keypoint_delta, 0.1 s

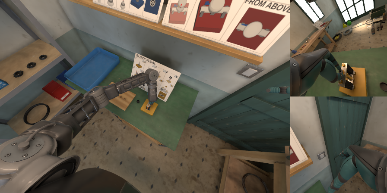R 415 233 134, 0 82 57, 100 0 -1, 96, tips 15 -12 123, 21 106 124, 4 106 125, -13 107 122. L 41 697 300, 0 100 0, -13 0 99, 6, tips 16 -32 124, 16 -61 125, 7 -45 62, -10 -43 56. Base. Head 31 64. Camera 846, 0 90 44, 100 0 0

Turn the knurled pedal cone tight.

R499500500 L498501500486500499514500500t500502500i499498500m500500500r500500500 B500500500
